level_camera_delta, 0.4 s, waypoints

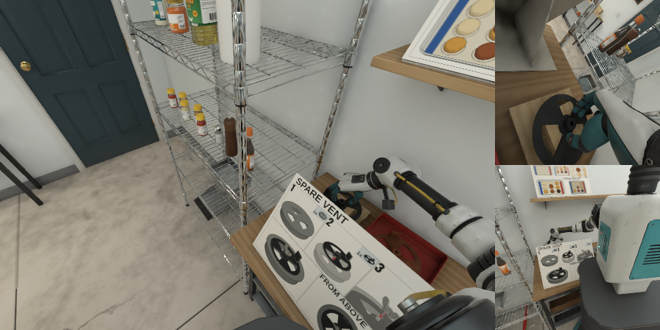R 347 632 494, 7 99 16, -92 0 40, 40, tips 15 19 125, 24 74 125, 6 74 125, -10 40 66, -21 39 59. Base. Camera 702, 0 68 73, 100 0 0

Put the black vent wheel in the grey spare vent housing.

R500514500500500500499t500500500i500500500m500500500r500500499l500500500 B500500500
